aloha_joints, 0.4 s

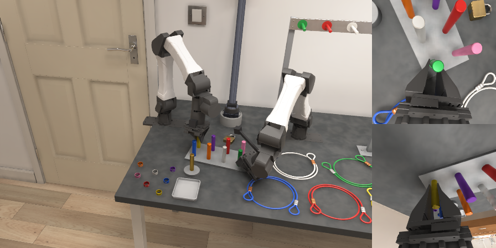R joints 45 0 122 53 99 60, 236 -109 42, 17 -4 -98, 27 96 0, 16. L joints 22 36 92 66 59 66, 331 59 28, -37 -40 -84, -73 68 0, 19. Camera 1351 49 797, -84 -16 -52, -19 98 0
[0.384, 0.621, 1.602, 1.147, 1.034, 1.147, 0.26, 0.781, -0.006, 2.130, 0.926, 1.721, 1.049, 0.21]

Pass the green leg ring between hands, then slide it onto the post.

[0.384, 0.622, 1.602, 1.147, 1.034, 1.147, 0.48, 0.780, -0.006, 2.130, 0.926, 1.721, 1.049, 0.07]
